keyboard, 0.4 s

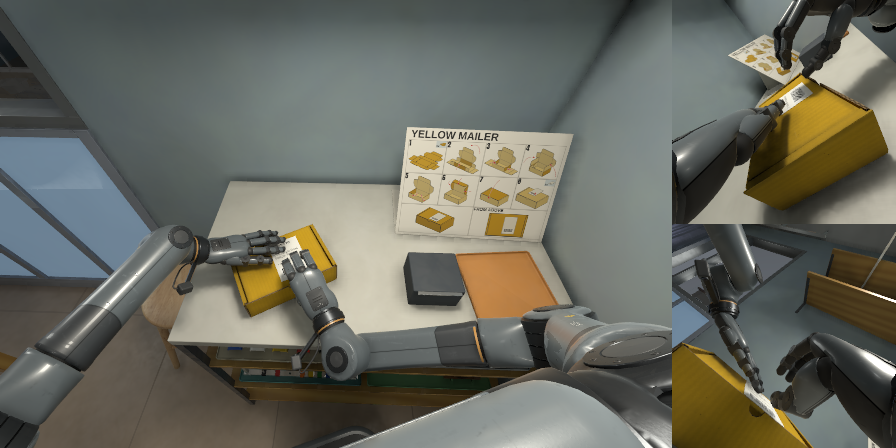R -95 582 352, -35 49 80, -29 -86 41, 24, tips 16 26 123, 25 67 124, 6 67 125, -14 67 121. L -221 656 404, 19 98 11, -85 22 -48, 28, tips 58 -103 74, 33 -141 99, 6 -153 101, -22 -144 97. Base. Head -17 50. Camera 693, 0 77 64, 100 0 0

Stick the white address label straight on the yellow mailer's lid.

R> d40 r4 w25 k5 j1 L> r11 x16 index 0 -4 -4
